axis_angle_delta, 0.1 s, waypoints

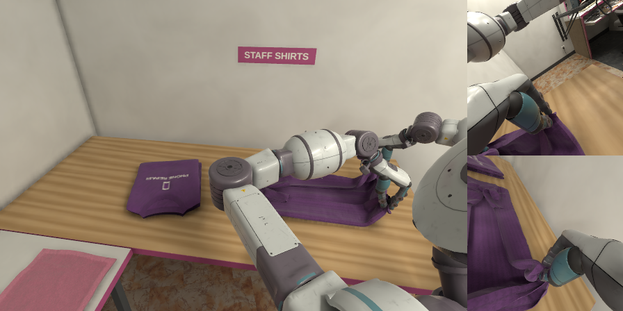R 738 -371 896, 0 1 -100, 96 28 0, 0, tips 21 48 154, 28 67 155, 6 62 153. L 546 -272 898, -4 -7 -100, 46 88 -8, 1, tips 22 -44 154, 31 -65 155, 6 -65 155. Base. Camera -15 440 1573, 81 -24 -54, -29 -96 -2

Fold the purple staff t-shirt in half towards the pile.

right position: 0.6 1.3 1.8; rotation: -0.06 -0.38 -0.92 3.0; gripper: 0.1; thumb: 0.5 3.8 -1.7; index: 0.1 -2.6 -1.2; middle: 0.1 -0.9 -0.5
left position: 0.6 1.2 1.8; rotation: 0.89 -0.45 -0.03 3.2; gripper: 0.0; thumb: 0.3 -3.8 -1.6; index: -0.2 2.5 -1.2; middle: 0.1 1.2 -0.6
base: 0.0 0.0 0.0
